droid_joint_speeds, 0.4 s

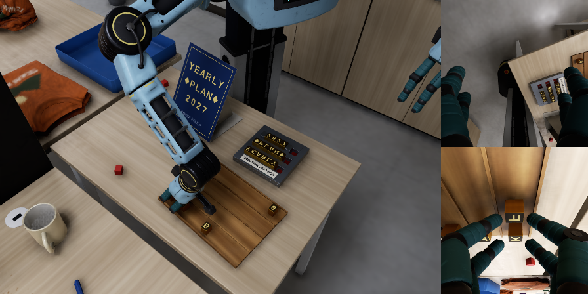R joints 78 74 -122 91 -95 71 -88, 291 -471 45, -40 -13 -91, 31 -95 0, 28, tips 18 -22 131, 19 22 131, -19 22 131, -19 -21 131. L joints 93 16 -78 77 -90 103 -29, 511 38 360, 0 0 -100, 0 -100 0, 112, tips 19 66 131, 19 -66 131, -19 -66 131, -19 66 131. Torso joints 745. Base. Camera 811 -626 836, -59 32 -75, 47 88 0

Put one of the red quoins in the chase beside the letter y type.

[0.12, 0.37, 0.02, 0.36, -0.26, 0.15, -0.18, 0.75, 0.000, 0.000, 0.003, 0.000, 0.000, 0.000, 0.000, 0.000, 0.000, 0.000, 0.000, 0.000, 0.00, 0.00, 0.00, 0.00, 0.00, 0.00, 0.00, 0.00, 0.000, 0.000, 0.000, 0.000, 0.000, 0.000, 0.000, 0.000, 0.000, 0.000, 0.000, 0.000, 0.000, 0.000, 0.000, 0.000]
